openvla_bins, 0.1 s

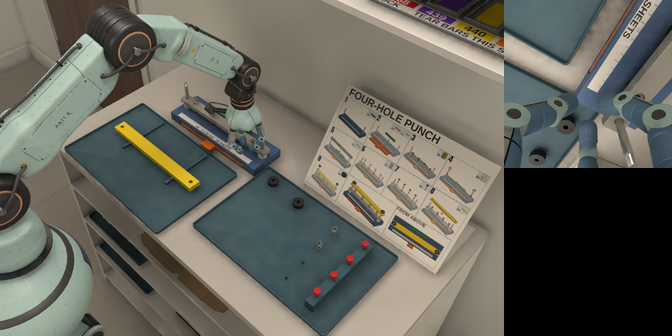R -18 -61 1467, 4 68 73, 69 -55 48, 21, tips 0 -19 147, 16 9 146, -16 9 147. Base. Camera 1125, 0 -69 -73

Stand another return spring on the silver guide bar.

138 140 118 128 128 129 37 128 128 128 128 128 128 128 128 128 128 128 128
